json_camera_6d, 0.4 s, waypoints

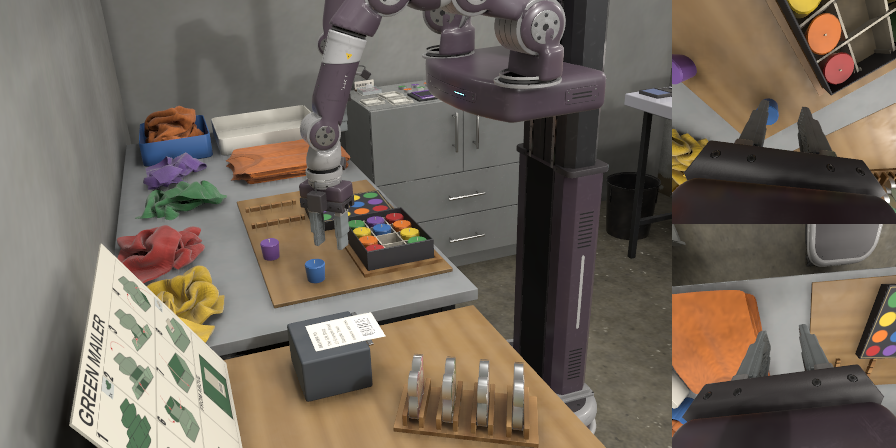R 8 -278 1808, 8 91 40, 36 34 -87, 42. L -10 31 1284, 9 91 41, 86 14 -49, 42. Base. Camera 634, -8 -91 -40
{"right": {"position": [0.008, -0.278, 1.808], "rotation": [0.929, -0.216, 0.301, 0.360, 0.344, -0.867], "gripper": 0.042}, "left": {"position": [-0.010, 0.031, 1.284], "rotation": [0.496, -0.394, 0.774, 0.864, 0.136, -0.485], "gripper": 0.042}, "base": [0.000, 0.000, 0.000]}

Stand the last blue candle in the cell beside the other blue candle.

{"right": {"position": [0.008, -0.278, 1.808], "rotation": [0.929, -0.216, 0.300, 0.360, 0.344, -0.867], "gripper": 0.042}, "left": {"position": [-0.044, 0.046, 1.275], "rotation": [0.497, -0.390, 0.775, 0.864, 0.142, -0.483], "gripper": 0.042}, "base": [0.000, 0.000, 0.000]}
